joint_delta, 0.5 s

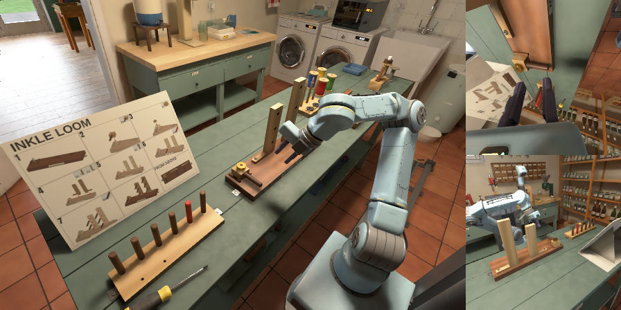R joints 70 52 135 122 -80 93 -51, 378 65 143, 38 24 -89, -91 -7 -41, 29. Torso joints 274. Camera 140 576 601, 51 -57 -65, -72 -70 5

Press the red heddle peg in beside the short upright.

R357441439485441415335500
